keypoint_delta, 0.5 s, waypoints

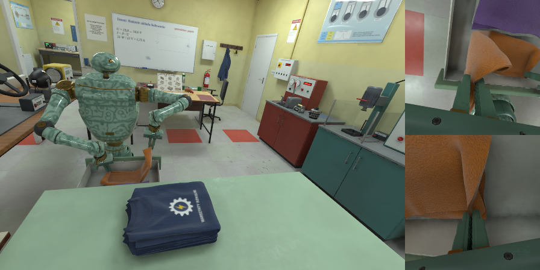R -519 776 984, 18 94 29, -94 25 -25, 3. L -255 584 1008, -13 99 -4, -96 -14 -23, 9. Base. Camera 1459, 5 41 91, 99 -13 0

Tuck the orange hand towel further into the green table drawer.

R506506501502493514502494514 L503493501504500501496499499
